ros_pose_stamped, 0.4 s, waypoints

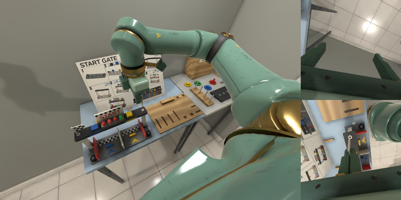R 411 -170 223, 0 0 -100, -99 16 0, 1. L 475 338 248, 0 0 -100, 0 100 0, 110. Base. Camera 155 -45 532, 54 -39 -74, -58 -81 0
right_pose: {position: {x: 0.4108, y: -0.1699, z: 0.2229}, orientation: {x: 0.647, y: -0.762, z: 0.000, w: 0.001}}
right_gripper: {position: 0.0008}
left_pose: {position: {x: 0.4748, y: 0.3385, z: 0.2482}, orientation: {x: 0.000, y: -1.000, z: 0.000, w: 0.001}}
left_gripper: {position: 0.1100}
base: {forward: 0.0000, left: 0.0000, turn_left: 0.000}

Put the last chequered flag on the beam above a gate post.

right_pose: {position: {x: 0.4102, y: -0.1679, z: 0.2114}, orientation: {x: 0.644, y: -0.765, z: 0.000, w: 0.001}}
right_gripper: {position: 0.0000}
left_pose: {position: {x: 0.4746, y: 0.3380, z: 0.2485}, orientation: {x: 0.000, y: -1.000, z: 0.000, w: 0.000}}
